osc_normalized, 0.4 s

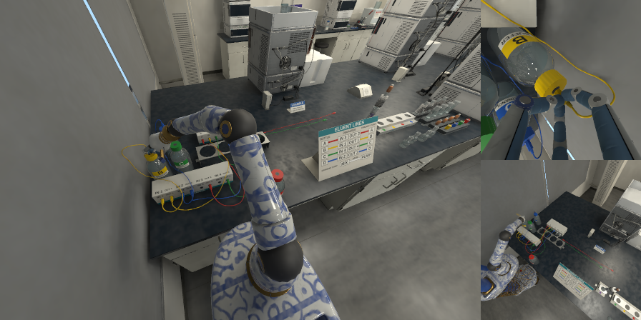R 674 341 246, 38 67 -64, 30 57 77, 0, tips 0 -2 138, 10 3 143, -10 3 143. Base. Camera 12 123 796, 62 -23 -75, -35 -94 0

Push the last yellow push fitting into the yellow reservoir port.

[-0.001, -0.003, -0.031, 0.000, 0.000, 0.000, 0.74, 0.000, -0.013, 0.006, 0.006, 0.001, 0.002, 0.000, 0.000, 0.000, 0.000, 0.000, 0.000]
